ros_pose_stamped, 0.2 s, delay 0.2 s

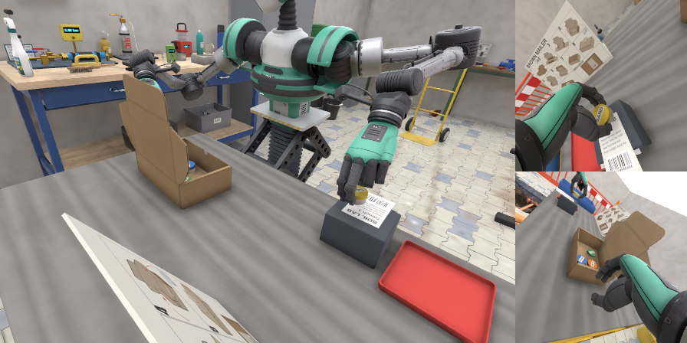R 499 -102 106, 10 28 -95, 34 89 30, 30, tips 15 24 124, 23 69 126, 6 69 125, -10 40 66, -21 39 59. L 409 505 124, 1 10 -100, -100 -9 -2, 38, tips 15 -21 124, 24 -72 125, 6 -74 125, -10 -42 56, -22 -42 51. Base. Camera 871 670 409, -64 -59 -49, -70 71 7
right_pose: {position: {x: 0.4987, y: -0.1019, z: 0.1060}, orientation: {x: 0.177, y: 0.973, z: 0.149, w: 0.024}}
right_gripper: {position: 0.0295}
right_thumb: {thumb_x: 0.0147, thumb_y: 0.0244, thumb_z: 0.1241}
right_index: {index_x: 0.0233, index_y: 0.0690, index_z: 0.1256}
right_middle: {middle_x: 0.0061, middle_y: 0.0689, middle_z: 0.1251}
right_ring: {ring_x: -0.0100, ring_y: 0.0404, ring_z: 0.0663}
right_little: {little_x: -0.0212, little_y: 0.0394, little_z: 0.0591}
left_pose: {position: {x: 0.4087, y: 0.5052, z: 0.1240}, orientation: {x: -0.739, y: 0.672, z: 0.029, w: 0.040}}
left_gripper: {position: 0.0376}
left_thumb: {thumb_x: 0.0154, thumb_y: -0.0206, thumb_z: 0.1242}
left_index: {index_x: 0.0239, index_y: -0.0721, index_z: 0.1250}
left_middle: {middle_x: 0.0062, middle_y: -0.0742, middle_z: 0.1254}
left_ring: {ring_x: -0.0099, ring_y: -0.0423, ring_z: 0.0559}
left_little: {little_x: -0.0218, little_y: -0.0416, little_z: 0.0512}
base: {forward: 0.0000, left: 0.0000, turn_left: 0.000}

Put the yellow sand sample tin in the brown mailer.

right_pose: {position: {x: 0.4988, y: -0.1019, z: 0.1058}, orientation: {x: 0.177, y: 0.973, z: 0.149, w: 0.024}}
right_gripper: {position: 0.0293}
right_thumb: {thumb_x: 0.0149, thumb_y: 0.0245, thumb_z: 0.1241}
right_index: {index_x: 0.0233, index_y: 0.0689, index_z: 0.1256}
right_middle: {middle_x: 0.0061, middle_y: 0.0686, middle_z: 0.1251}
right_ring: {ring_x: -0.0101, ring_y: 0.0404, ring_z: 0.0660}
right_little: {little_x: -0.0211, little_y: 0.0395, little_z: 0.0590}
left_pose: {position: {x: 0.4409, y: 0.3882, z: 0.1141}, orientation: {x: -0.567, y: 0.822, z: 0.032, w: 0.031}}
left_gripper: {position: 0.0228}
left_thumb: {thumb_x: 0.0163, thumb_y: -0.0340, thumb_z: 0.1214}
left_index: {index_x: 0.0233, index_y: -0.0676, index_z: 0.1241}
left_middle: {middle_x: 0.0061, middle_y: -0.0663, middle_z: 0.1234}
left_ring: {ring_x: -0.0099, ring_y: -0.0419, ring_z: 0.0561}
left_little: {little_x: -0.0213, little_y: -0.0410, little_z: 0.0512}
